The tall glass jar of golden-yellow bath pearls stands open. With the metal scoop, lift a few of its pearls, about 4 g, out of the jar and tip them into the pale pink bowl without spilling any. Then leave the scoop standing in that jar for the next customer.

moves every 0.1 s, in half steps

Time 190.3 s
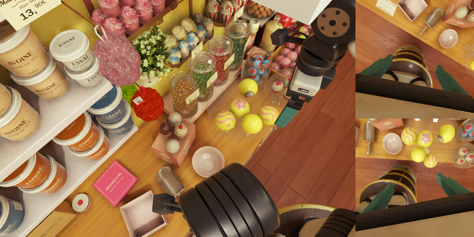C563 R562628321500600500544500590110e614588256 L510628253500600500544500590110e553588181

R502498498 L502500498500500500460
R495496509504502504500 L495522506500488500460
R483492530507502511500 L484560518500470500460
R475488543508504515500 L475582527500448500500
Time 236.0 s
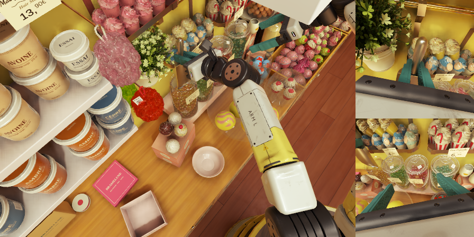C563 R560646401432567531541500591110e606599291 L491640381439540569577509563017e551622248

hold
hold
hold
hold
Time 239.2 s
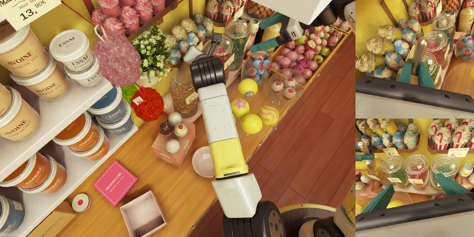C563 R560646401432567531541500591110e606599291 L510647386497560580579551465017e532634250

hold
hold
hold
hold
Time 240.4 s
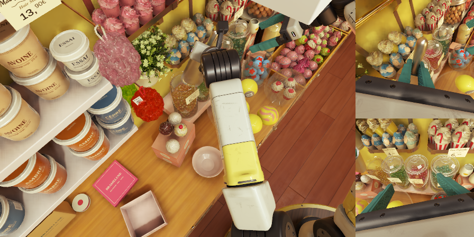C563 R560647401432567531541500591110e606599292 L514634378494561579589539477017e535625244

L510476431488486481500
L509486420486486478500
L506494412488486479500
L502500408490488479500
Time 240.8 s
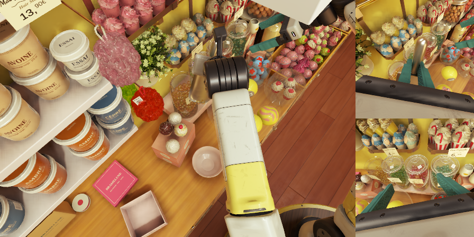C563 R559646401432567531541500591110e606599292 L516632361496568573596522485017e532613230

L499506405492490483500e475456415
L494514407494490485500
L494522411496490485500
L495530419497492488500
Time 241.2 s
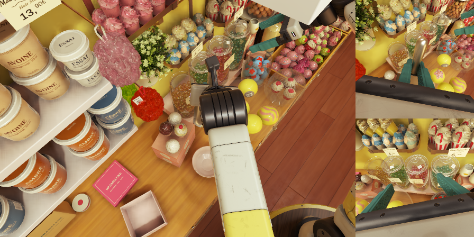C563 R560646401432567531541500591110e606599292 L514636342499571571599510492017e529603209

L499546437499494490500
L499560456501496492500
L499576472503496494500
L502584482502496496500
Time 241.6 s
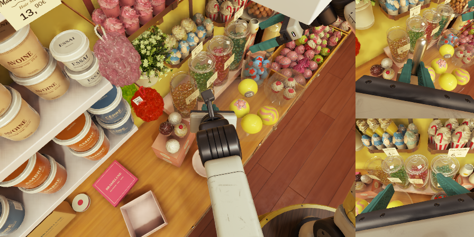C563 R559646401432567531541500591110e606599292 L514652333500570572600504496017e528599198

L504588486502496496500
L504588486504498496500
L500584484508498497500
L500576480510498497500
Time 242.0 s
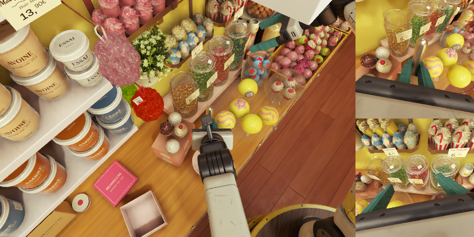C563 R559646401432567531541500591110e606599292 L514671331500566575600502498017e526600196

L502566478516498498500
L503556474520500498500
L501546470524500501500
L499538470526500501500
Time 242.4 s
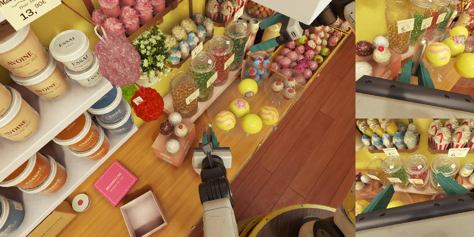C563 R559646401432567531541500591110e606599292 L514684325500553585600502499017e520602192

L500528466530500499500
L500520464532502498500
L500512460534502500500
L501506458536500500500
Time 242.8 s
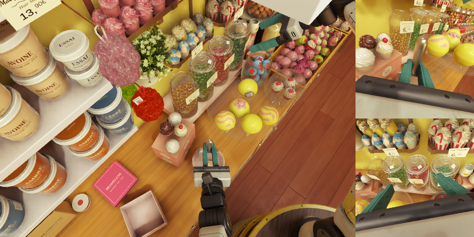C563 R559646401432567531541500591110e606599292 L514688317500530595600502499017e508610186

L503504458536500500500e439554483
L501504458536500498500e435564487
L499504456536500498500
L501502458534500500500
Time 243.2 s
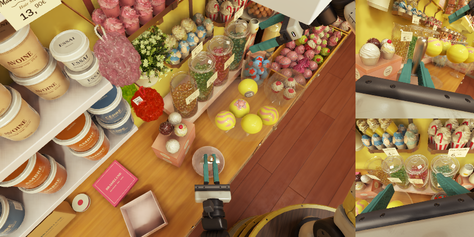C563 R559646401432567531541500591110e606599292 L514690308500503600600501500017e494623182

L501500474522500500500
L501498490
hold
hold
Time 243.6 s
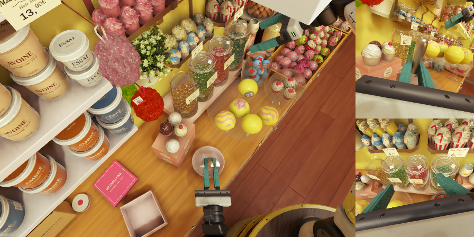C563 R560646401432567531541500591110e606599292 L514690306500497600600501500017e489630181

hold
L500498498502500500500
hold
hold
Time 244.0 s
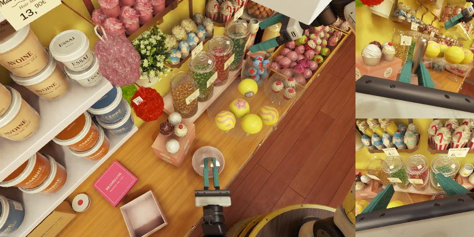C563 R559646401432567531541500591110e606599292 L514690306500496600600501500017e489630181

hold
L502482502496500500500
L501466508490500501500
L503460510488500501500
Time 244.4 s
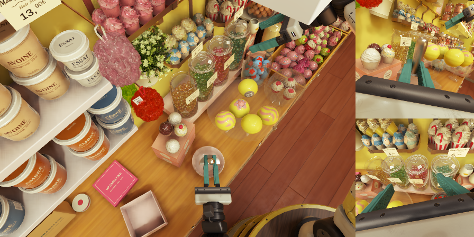C563 R560646401432567531541500591110e606599292 L514685308500502600600501500017e493624180

L501464508490500499500
L502476502
hold
hold
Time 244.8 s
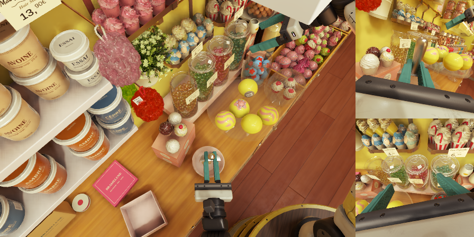C563 R559646401432567531541500591110e606599292 L514681309500505600600501500017e499618178

hold
hold
L500498498
hold
L500498498
L500498498
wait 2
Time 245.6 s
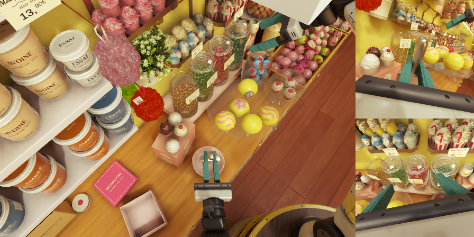C563 R560646401432567531541500591110e606599292 L514681309500505600600501500017e498618179

L500470516484500502500
L500440536468500500500
L502426538464494500500
L494422534470490499500
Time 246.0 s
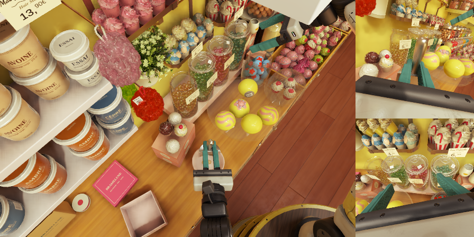C563 R560646401432567531541500591110e606599292 L514671316499524597600501501017e514604177

L489416529474484497500
L485414525476480497500
L488418521480480498500
L490424519484480498500
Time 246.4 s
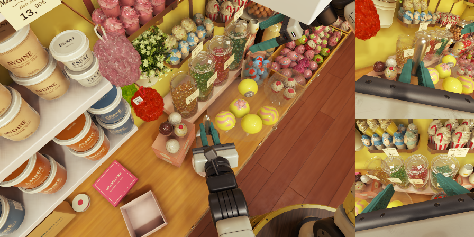C563 R560646401432567531541500591110e606599292 L511653322488542590599500514017e534594180

L490426519484480498500e569480532
L488426519484480498500e545490533
L483432524486476498500
L492442539490474501500
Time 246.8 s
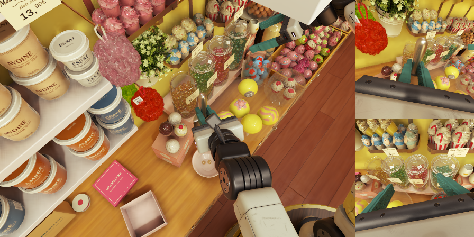C563 R559646401432567531541500591110e606599292 L508637328475553581596500530017e546590187

L498456554495470506500
L498470568501466508500
L501478577505464509500
L505482581507464509500
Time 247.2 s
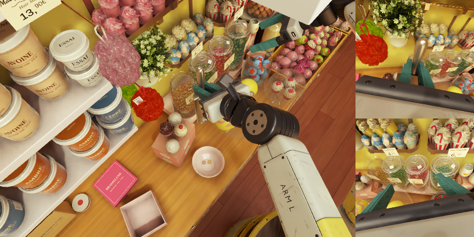C563 R560646401432567531541500591110e606599292 L507630343453552571585504553017e552594206

L505484581507466511500
L497488580509470513500
L489494579510476515500
L477502576514486520500
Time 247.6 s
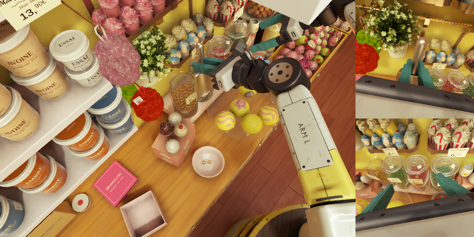C563 R560646401432567531541500591110e606599291 L506627361434543561570507571017e559606232

L466510571516494522500
L461520558516500520500
L463532546514502516500
L468542531511504509500
